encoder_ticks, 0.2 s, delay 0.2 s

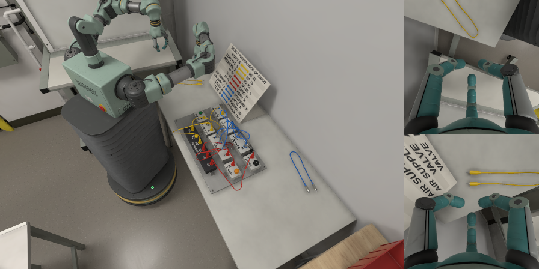R joints 94 26 -91 72 -124 112 98, 600 -173 134, 0 0 -100, -3 100 0, 29, tips 0 -23 133, 20 11 132, -19 11 133. L joints 107 21 -90 96 -113 116 -125, 483 62 232, 0 0 -100, -95 -33 0, 29, tips 0 23 147, 20 -11 147, -20 -11 147. Torso joints 326. Base. Camera -372 -865 1044, 47 33 -82, 58 -82 0
3116,2347,1018,2872,637,3327,3160,29,0,-23,133,20,11,132,-19,11,133,3262,2292,1026,3135,766,3366,628,29,0,23,147,20,-11,147,-20,-11,147,326,0,0,2048

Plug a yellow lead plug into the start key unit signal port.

3056,2347,1022,2874,619,3273,3189,29,0,-23,133,19,11,132,-19,11,133,3262,2292,1026,3134,766,3366,627,30,0,23,147,19,-11,147,-20,-11,147,326,0,0,2048
